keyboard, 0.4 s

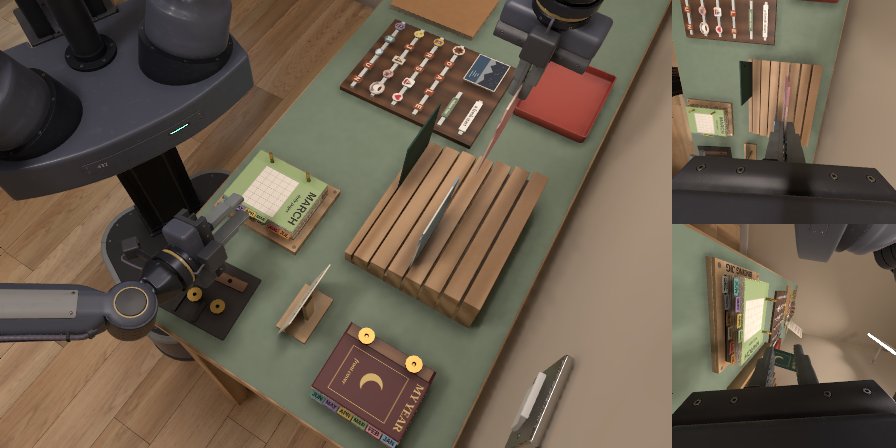R -163 731 437, 54 18 82, -12 -95 29, 25. L 233 520 493, -5 100 3, 85 6 -53, 2. Base. Camera 1654, -1 87 49, 100 1 0

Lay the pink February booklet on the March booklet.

R> a2 r33 s11 k3 q1 l12 L> a89 f29 s9 i7 j11 x2
